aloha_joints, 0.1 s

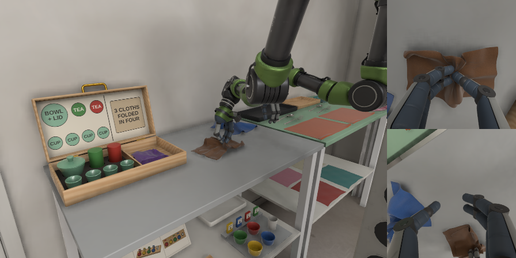R joints 4 -7 111 -13 -66 -160, 480 -270 953, 0 0 -100, -93 38 0, 42, tips 0 -30 145, 12 29 146, -12 30 146. L joints -34 23 64 -34 -108 -61, 515 -2 897, 1 -2 -100, 0 100 -2, 0, tips 0 9 145, 12 -3 146, -12 -4 146. Torso joints 768. Base. Camera -192 709 1290, 75 -58 -32, -61 -79 -1
[-0.590, 0.395, 1.124, -0.586, -1.878, -1.057, 0.00, 0.000, 0.009, 0.145, 0.012, -0.003, 0.146, -0.012, -0.004, 0.146, 0.068, -0.122, 1.931, -0.220, -1.144, -2.800, 0.33, 0.000, -0.030, 0.145, 0.012, 0.029, 0.146, -0.012, 0.030, 0.146, 0.768, 0.000, 0.000, 0.000]

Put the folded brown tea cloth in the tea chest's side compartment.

[-0.595, 0.388, 1.198, -0.613, -1.930, -1.118, 0.00, 0.000, -0.014, 0.133, 0.012, 0.015, 0.136, -0.012, 0.014, 0.137, 0.068, -0.121, 1.929, -0.220, -1.143, -2.800, 0.33, 0.000, -0.030, 0.145, 0.012, 0.029, 0.146, -0.012, 0.030, 0.146, 0.768, 0.000, 0.000, 0.000]
